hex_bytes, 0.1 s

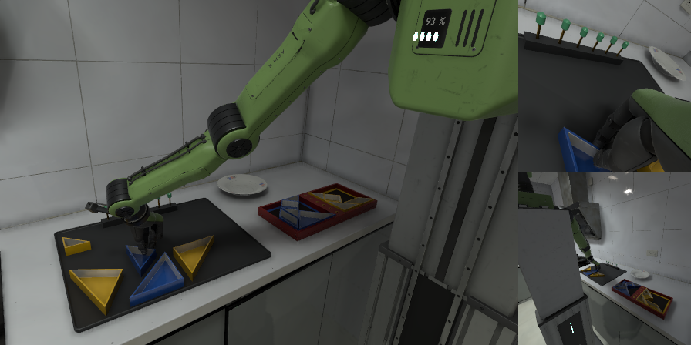R -277 520 731, -1 100 -4, 18 4 98, 0, tips 15 41 125, 24 53 126, 6 54 125, -10 40 62. Base. Camera 550, 2 36 93, 100 -6 0

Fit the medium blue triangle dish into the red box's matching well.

8027FB7EE800800800FFF8008008007FF7F47FF8008008008008007EC800800800
